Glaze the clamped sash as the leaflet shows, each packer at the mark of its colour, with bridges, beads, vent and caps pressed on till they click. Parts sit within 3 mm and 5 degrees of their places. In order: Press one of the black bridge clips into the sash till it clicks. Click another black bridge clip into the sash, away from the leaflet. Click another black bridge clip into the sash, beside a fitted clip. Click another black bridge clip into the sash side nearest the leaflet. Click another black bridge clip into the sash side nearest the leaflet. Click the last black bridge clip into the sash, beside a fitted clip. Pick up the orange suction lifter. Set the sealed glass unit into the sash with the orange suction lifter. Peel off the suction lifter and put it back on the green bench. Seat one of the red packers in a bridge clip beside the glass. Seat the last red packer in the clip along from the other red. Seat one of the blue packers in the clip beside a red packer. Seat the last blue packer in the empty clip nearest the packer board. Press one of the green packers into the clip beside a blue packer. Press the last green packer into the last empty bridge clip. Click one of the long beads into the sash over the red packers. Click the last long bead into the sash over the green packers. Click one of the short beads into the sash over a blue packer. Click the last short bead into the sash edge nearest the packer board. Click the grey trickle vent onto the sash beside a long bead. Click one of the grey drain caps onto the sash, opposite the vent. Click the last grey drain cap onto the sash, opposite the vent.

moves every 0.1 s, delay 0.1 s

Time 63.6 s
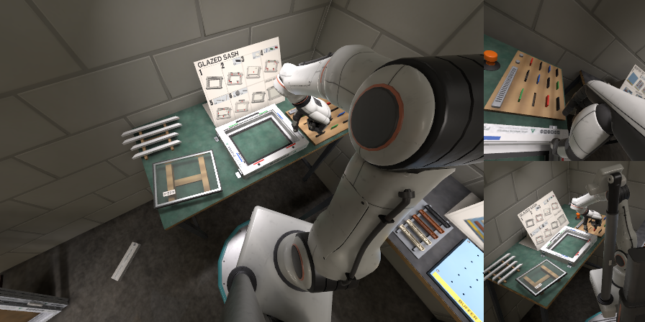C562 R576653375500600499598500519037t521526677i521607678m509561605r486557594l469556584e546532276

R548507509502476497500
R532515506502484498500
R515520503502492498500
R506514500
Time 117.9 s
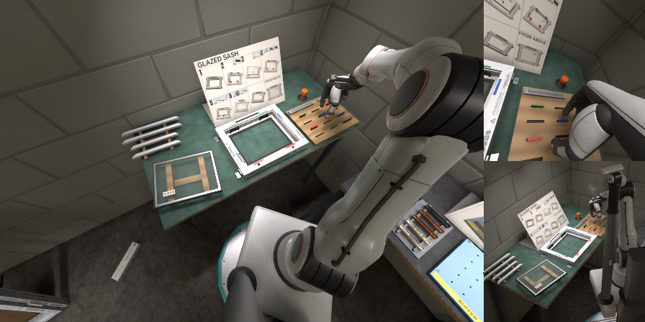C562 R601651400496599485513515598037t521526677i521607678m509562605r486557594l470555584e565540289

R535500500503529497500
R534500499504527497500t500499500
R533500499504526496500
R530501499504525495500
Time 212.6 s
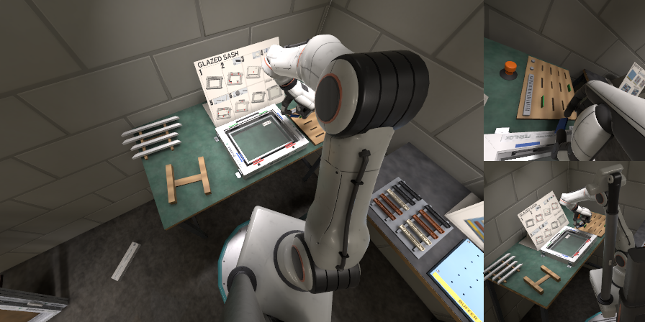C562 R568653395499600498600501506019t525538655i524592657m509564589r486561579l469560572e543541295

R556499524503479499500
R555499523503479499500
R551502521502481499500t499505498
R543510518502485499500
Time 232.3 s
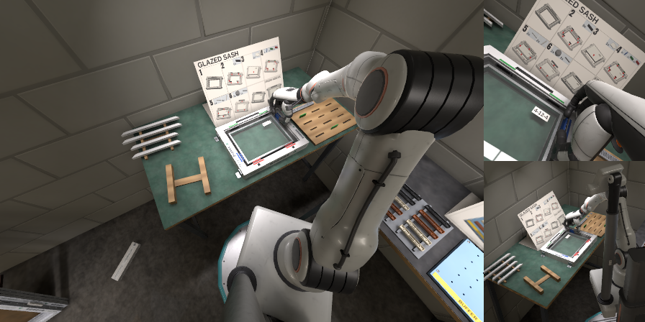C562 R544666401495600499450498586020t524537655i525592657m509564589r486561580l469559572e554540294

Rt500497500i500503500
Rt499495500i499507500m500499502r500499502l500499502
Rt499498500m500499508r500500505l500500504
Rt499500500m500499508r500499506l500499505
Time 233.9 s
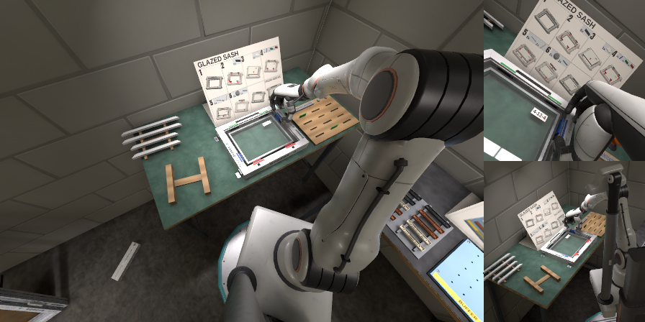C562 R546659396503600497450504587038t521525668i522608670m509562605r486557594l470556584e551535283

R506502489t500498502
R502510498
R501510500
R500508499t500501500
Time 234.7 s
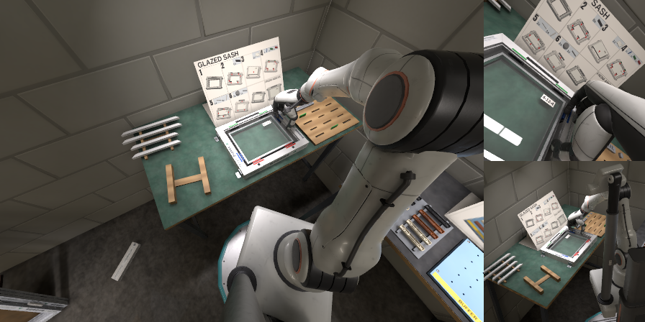C562 R549662392511599494451510587041t521523673i521609673m509562606r486557594l470556584e551535285

Ri500503501
hold
Ri500504501
Rt499500499i500504499
R502492499500503500500
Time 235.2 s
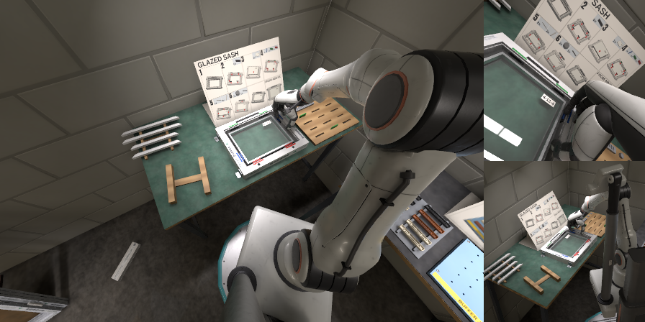C562 R549663392511599494451510587041t521523672i522609673m509562606r486557594l470556584e551535285

R504481500500507500500t500501497i500502497
R509481504501514501500t501504491i500495492
R514491507501521501500t501507498i501492499m500500499r500500499
R517498508501524502500t500500498i500498497m499500500r499500500
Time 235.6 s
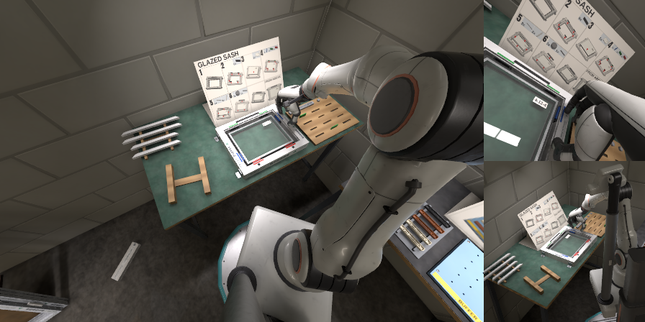C562 R553657394508599493470509595035t522527666i522606667m509562606r486557594l470556584e550534281

R515499508502522501500t501503491i501496491r500500501
R513499506502519500500t500500492i500498491r500500501
R512499505502517500500t501503492i501498494
R512499506502517500500t500504500i501495499m501500498r500500498l500500499
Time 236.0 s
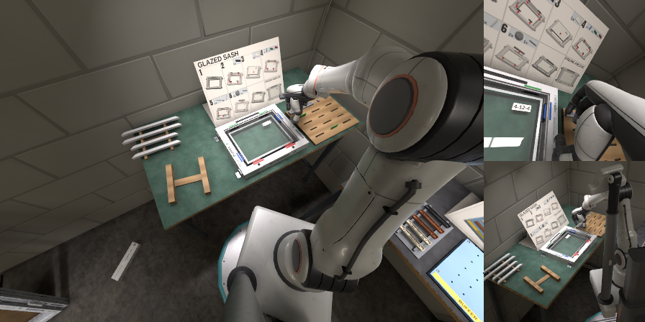C562 R558657397503600494500506600031t522530659i523603659m508562606r486557594l470556584e550534281

R512500506502518499500t501502496i501497497m501500500r500500499l500499500
R512500505503518499500t500503501i501496499m500500499
R512499505503516499500t500497500i500503499m500500501r500500501
R512499505502516499500t500498500i500501499
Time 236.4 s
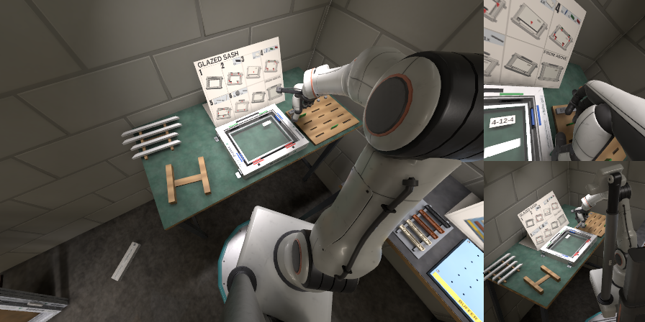C562 R563657400502600496526503596026t523532659i524599657m509562605r486557593l469555584e549534282

R512499506502518499500t501500498i500500499
R514499507502522499500t500503498i500495498m500500499r500500499l501501499
R517499509503525498500t500500498i500499500m499500500r500501500l501500500
R519500510503528498500t500502498i500498499m499500500
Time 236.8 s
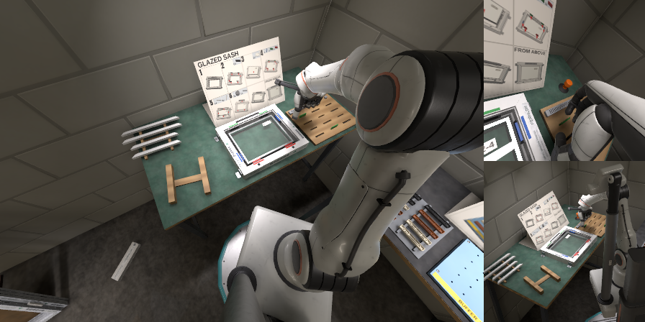C562 R569657404501600499556500583025t523533656i524597656m509562605r486557593l470556584e548536286

R521502511503532498500i500502500m500500501r500500501l500500501
R519508511503530497500i500501500
R513517507502522497500
R508518503501513498500
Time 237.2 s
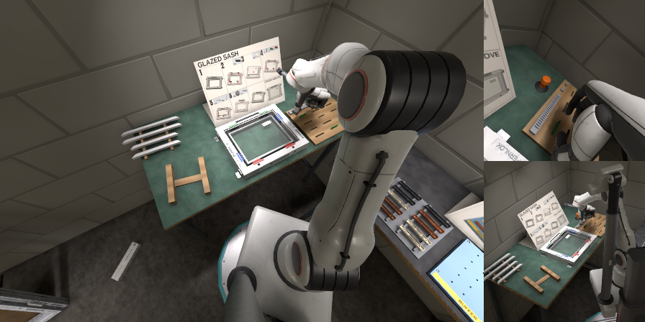C562 R577661408503600502585496553025t523534655i524599656m509562606r486557594l470555585e547542297

R504509500
R501501499
hold
hold
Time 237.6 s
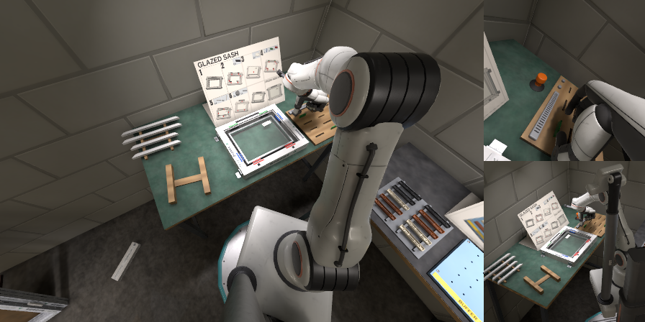C562 R578663409505600502587495549025t523534655i524599656m509562606r486557594l470555585e547544299

hold
R501507499
R501514499500501500500
R500516499
R500512500
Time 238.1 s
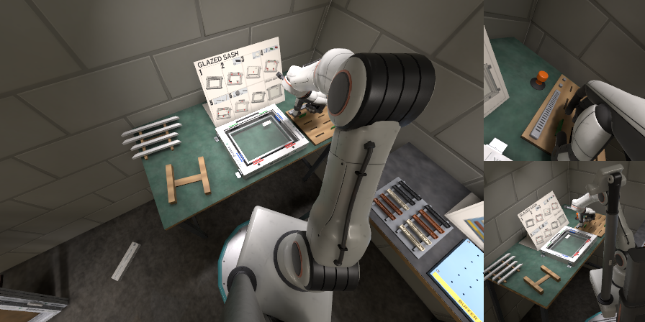C562 R578668409505600502587495549025t523534655i524599656m509562606r486557594l470555585e546545302

R500507499
Rt501504500i500498501
Rt501509500i501492501
Rt500505500i500496500
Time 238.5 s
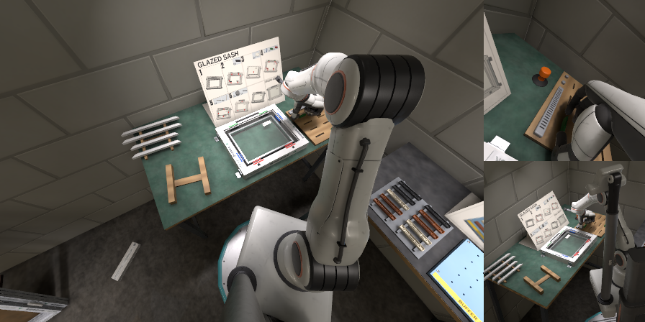C562 R578671409505600502587495549022t524536655i524598657m509562606r486557594l470555585e546546302

Rt500502499i500498499m500500499r500500498l500500499
Rt501504498i501496497m500500495r500500496l501500496
Rt501506497i501494497r500500496l501501496
Rm500500495r500500496l501501496
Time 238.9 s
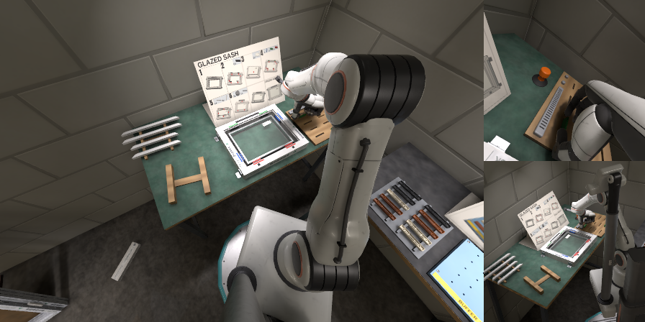C562 R578671409505600502587495549017t524540654i524595656m509562602r486557591l470556582e546546302

Rt500507498i501493498m500500496r500500496l501501496
Rm500500496r500500496
Rm500500496r500501496l500501497
Rt500508498m500500496r500501496l500501497
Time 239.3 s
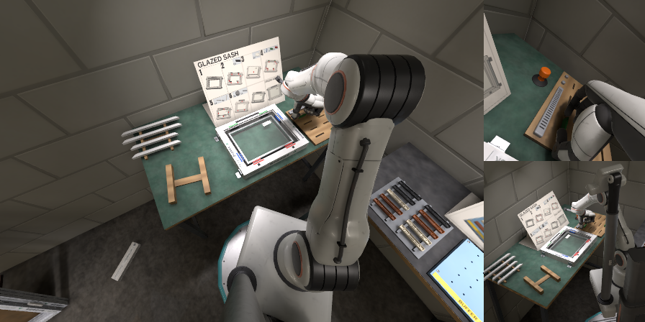C562 R578671409505600502587495549017t524540655i524594656m509562597r486557586l470557578e546546302

Rm500500496r499501496l500501497
R501498499m500500496r499501496l500501497
R501493499m500501496l500501497
R500485499r500502498l500501498
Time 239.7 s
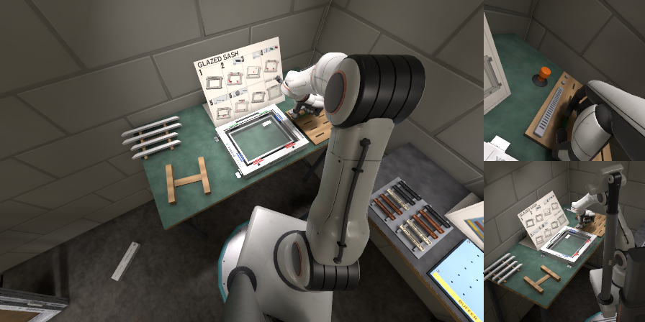C562 R578670409505600502587495549017t524540655i524595656m509562592r486558582l469558574e547546302

R500475499m500502498
R498469499
R484470497502500501500r499502499
R468477495504500502500
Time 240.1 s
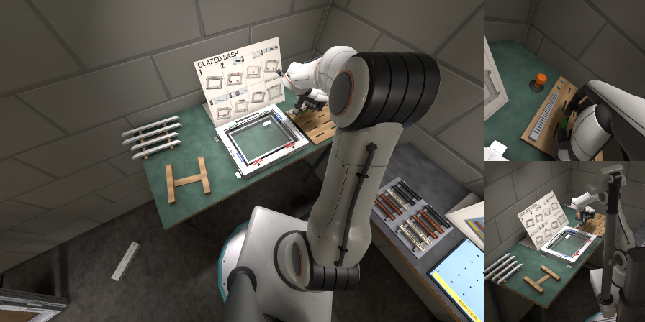C562 R576659409505600503587495549018t524540655i524595656m509564589r486560580l469559572e545542296

R454487494506500503500
R447496493506499504500
R443501492506499505500
R445501493507500505500
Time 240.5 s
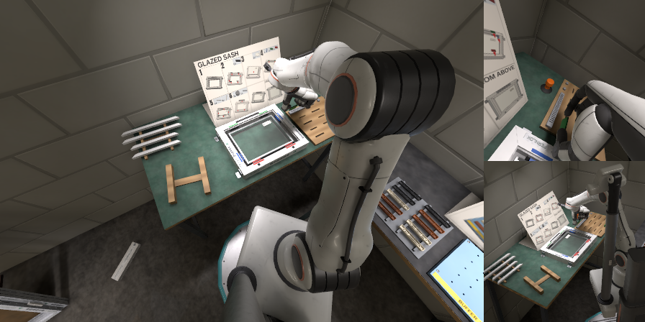C562 R555655407500599512587494549018t524540655i524595656m509564589r485561580l469559572e539538290

R446502493507499505500
R450505493506499504500
R464511494504499504500
R479515497502499503500
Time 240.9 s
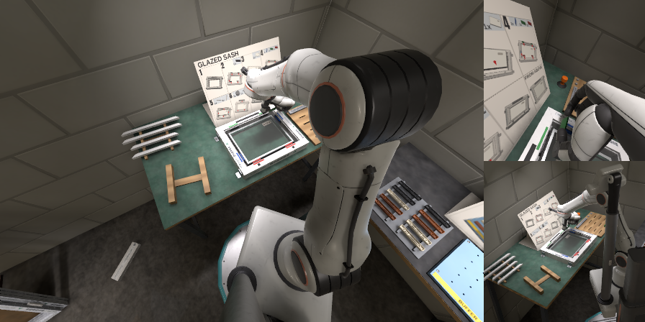C562 R532656405495597522587493549018t524540655i524595656m509564589r485561580l469559572e533538288

R491511498
R498504499
hold
hold
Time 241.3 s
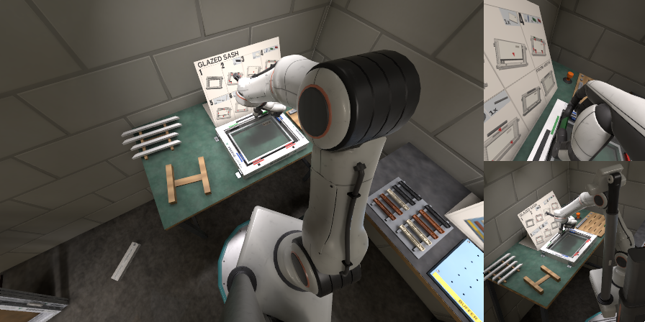C562 R528661405493597523587494549018t524540655i524595656m509564589r485561580l469559572e532539290

R499503501496502492500
R497508503493504484500
R495508503495503488500
R497504502
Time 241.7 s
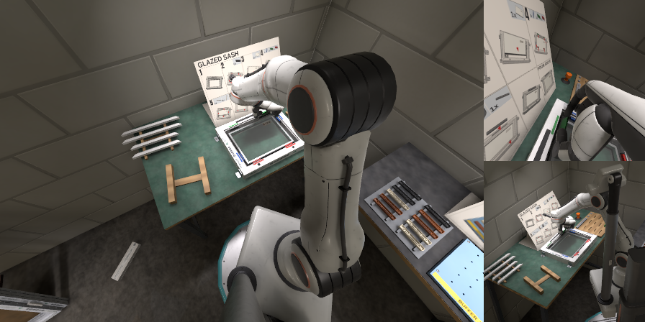C562 R528663405507598517587486547018t524540655i524595656m509564589r485561580l469559572e527544296

R500500500500500500500
R499500499500499502500
hold
hold
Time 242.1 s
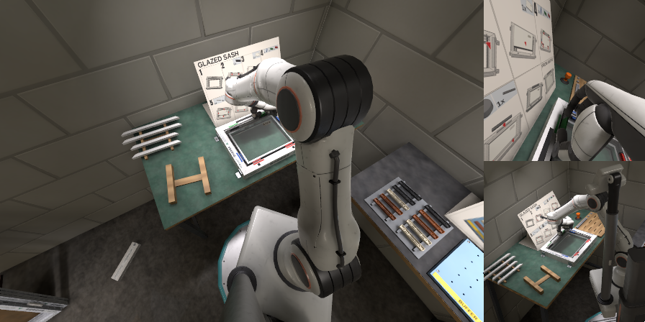C562 R527664406507598516587486547018t524540655i524595656m509564589r485561580l469559572e527544297

hold
R502500499499500503500
R503501500498500505500
R503501501498500505500
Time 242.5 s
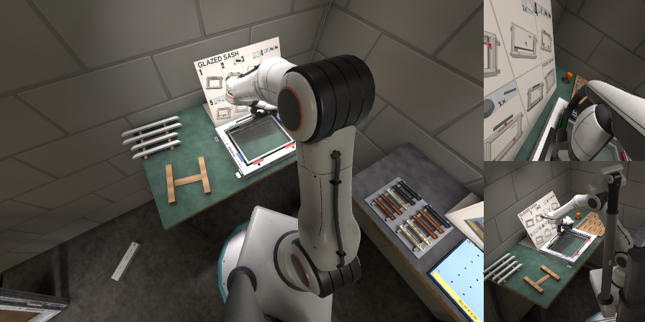C562 R528664406504599515588489547018t524540655i524595656m509564589r485561580l469559572e528544297

R502501501498500504500
R501502502494499500500
R499502502489500497500
R498503503487500495500t502508497
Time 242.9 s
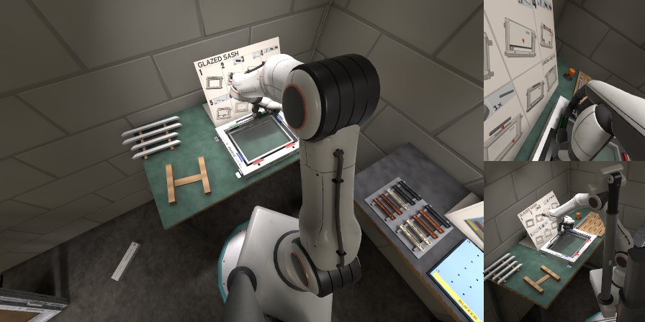C562 R528665407502600508587495548018t524540655i524594656m509564589r485561580l469559572e528546300

R498503503488500494500t501506497i501495498
R499502501493500496500t500502499i500498499
Rt500499501i500501500
Rt500498501i500501500
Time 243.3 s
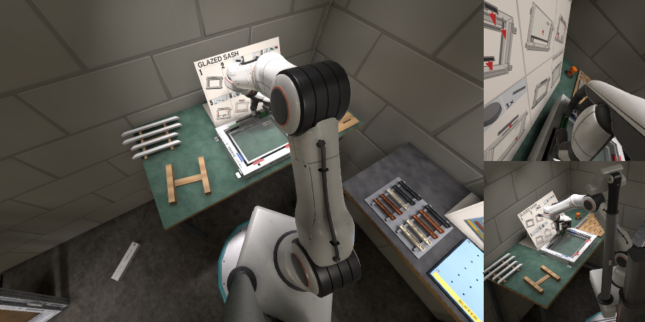C562 R528666407508599494587496548018t523540654i524595656m509564589r485561580l469559572e526551305

Rt500497501i500502500
Rt500496501i500503500
Rt500494501i500504500
Rt500494501i499504500
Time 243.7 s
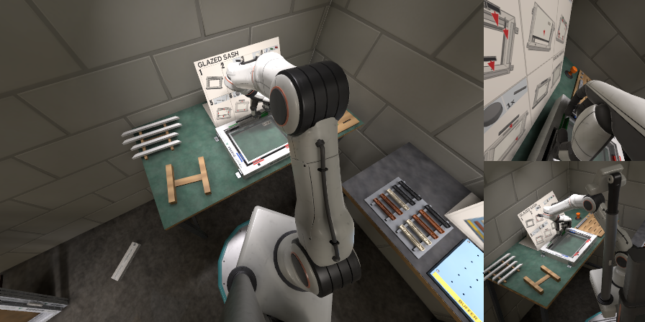C562 R528666407508599494587496548020t523539654i524597656m509564589r485561580l469559572e526551305

Rt500494501
Ri499502501
R500499498t500493502i500503501m500499502r500499501l500499501
R500491498t501488508i498508508m500499507r501496504l501498505
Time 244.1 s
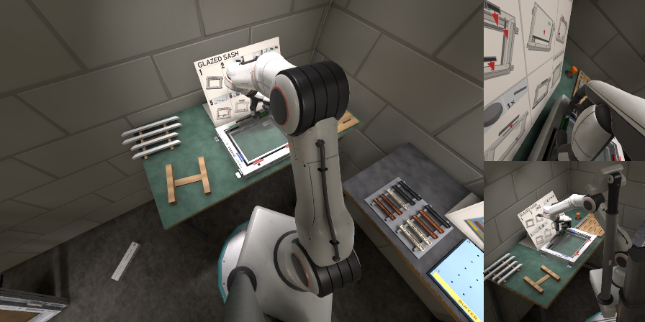C562 R528666407508599494587496548026t523535654i523600656m509564589r485561580l469559572e526551305

R501483498t501488509i498507508m500497511r500497509l500498504
R501485498t496497505i499502504m500498511l501498508
Rt496503501i500497500m500500508r500500505l500499505
Rt497505499m500501505r500500503l501500504
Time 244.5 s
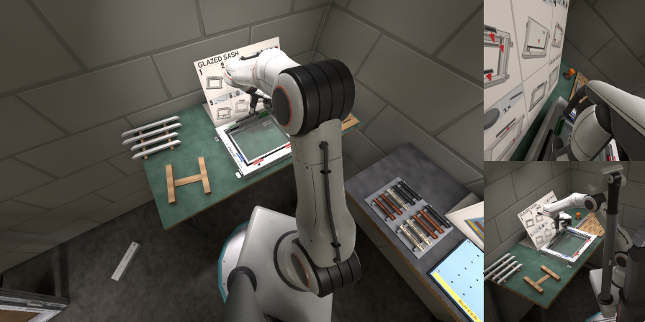C562 R528661407508599494587496548038t521524662i522607664m509561601r486558588l469556579e526549303

Rt501503499i500499499r500500503l501500502
R499497497500500502500t501498504i499502505r500500503l501500502
R487489485504499512500t501495510i500501508r500500503l500500502
R477483475507499520500i500501508l500500502
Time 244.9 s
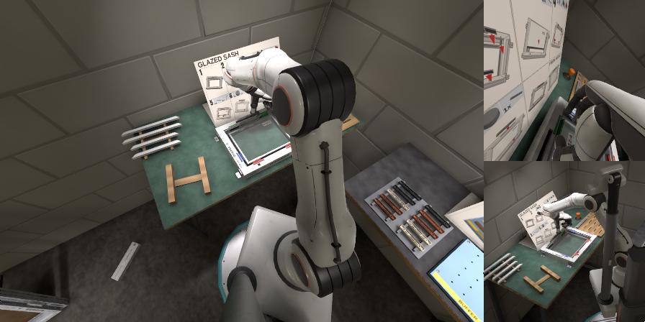C562 R526661406505600494587499549036t521527664i521607666m509562605r486557592l470556583e528546299

R483489480505500515500t500496506i500504505
R494502493502500506500i500504503l501499501
R500510499t500498501
R501510499t500501500
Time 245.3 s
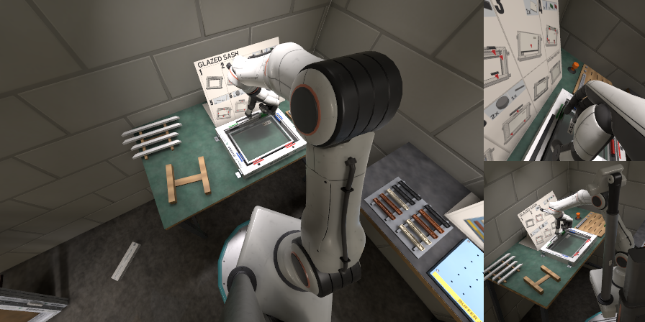C562 R519659400488599501586510549043t521522673i521611673m509562605r486557593l470556585e530541293

R501508499t500503499
R500507498t500501500
R500506498
R500505498
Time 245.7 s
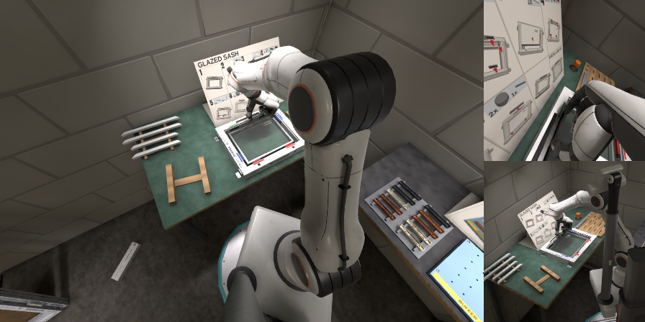C562 R519662400488599501586510549041t521523672i522610674m509562605r486557593l470555585e530542294

Rt499499500
hold
Rt500500499
Rt501500500
R501501498t501501499i500501499
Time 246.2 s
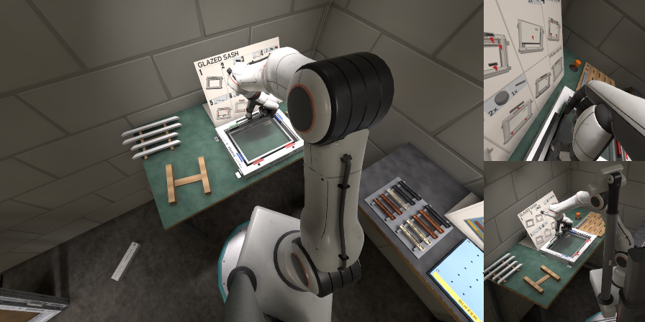C562 R519662401488599501586510549042t521523672i521610673m509562605r486557593l470555585e530542294

R505491497
R512481496499500500500t500502497i499498495
R531481495500500499500t500503496i500499500
R549492494500500498500t500506498i500494500m500500499r500500499l500500499
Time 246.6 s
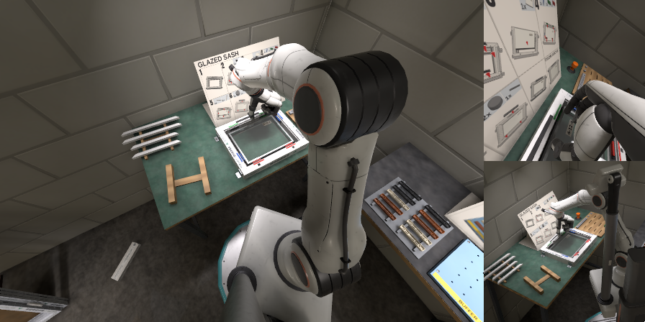C562 R526657399489599501586509549039t522525669i521609670m509562605r486557593l470555585e533539291

R558499493500500497500t500500497i501498496m500500501r500500501l501500500
R560499493500500497500t501502492i501496491l501500500
R558499493501500496500i501499491r500500501
R560499493501501496500t501503491i501497491
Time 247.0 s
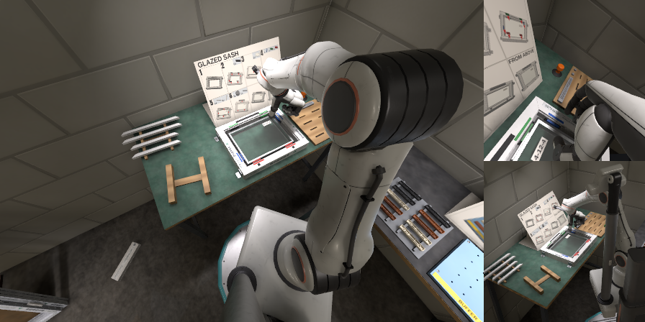C562 R551657397493600501586506550033t522529662i522604663m509562606r486557594l470555585e541536287

R560499493501501496500t501504493i501496494
R560498493501500496500t500504500i500496500m500500498r500500498l500500499
R560499492501500495500t500500499i500499499m500499500r500500499l499500500
R558499493501501495500t499500502i500499499
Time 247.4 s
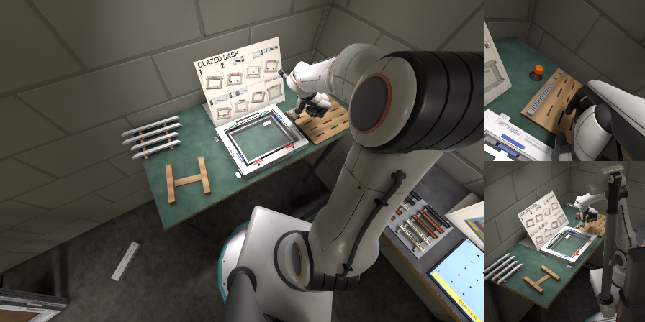C562 R578657394497600502587502550027t523532658i523600659m509562605r486557593l470555584e548535285

R559499493501501495500t500508499i501492496m500500497r500500498l500501498
R559500493501500496500t501501497i500500499m500501500r500500501l501500500
R556503493500500496500t501500497m500500501
R550506494501501496500m500500502
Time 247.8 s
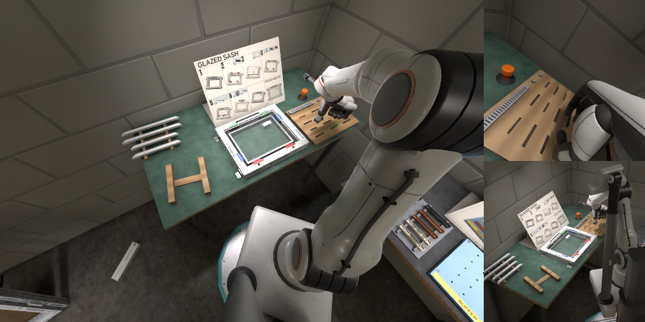C562 R603658391501600502587498550024t523535655i524598656m509562605r486557593l470555584e555536285

R534513496501501496500
R519516498
R506511500
hold
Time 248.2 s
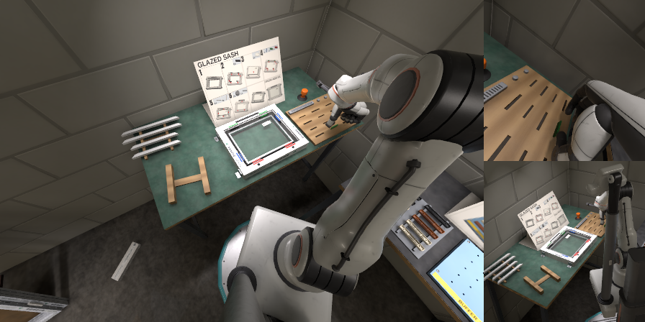C562 R614664390504600502587496550025t523534655i523600656m509562605r486557594l470555584e559538288

R500499499
R500499499
R500501499i500499500
R500507499
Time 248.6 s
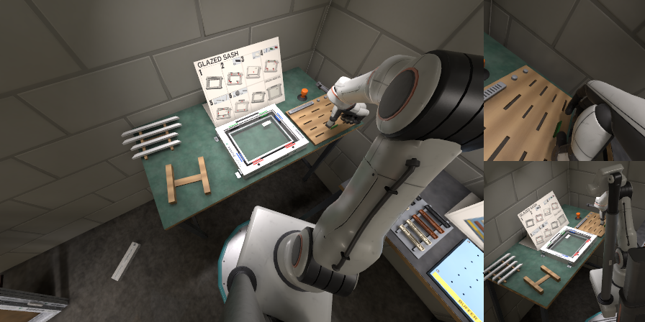C562 R614664390505600502587495549026t523533655i523600656m509562605r486557594l470555584e559538289

R500513499
R500515499500501500500t500501500
R500513499
R500507499
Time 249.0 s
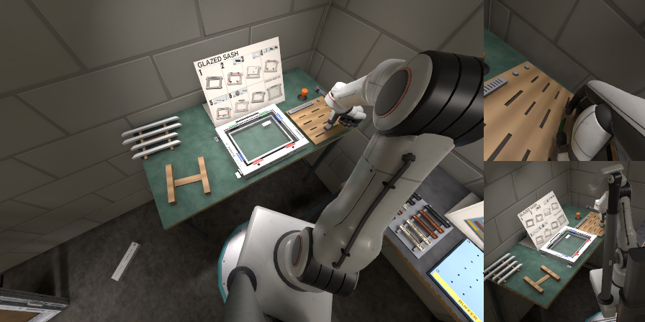C562 R614670390505600502587495549025t523534655i524599656m509562605r486557594l470555584e560541292

Rt500504500i500497500
Rt501509500i501492500
Rt500502500i500499500
Rt500502499i500498499m500500499r500500499l500500499
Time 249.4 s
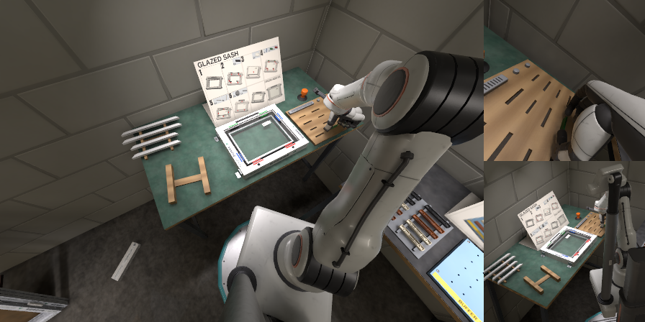C562 R614670390505600502587495549017t524539655i524595657m509562605r486557594l470555584e560541292

Rt501504498i501496498m500500495r500500496l500501497
Rt501507497i501493497l501501496
Rt501506498i501494498m500500495r500500496l501501496
Rt500507498i501493498m500500496r500500496l501501496
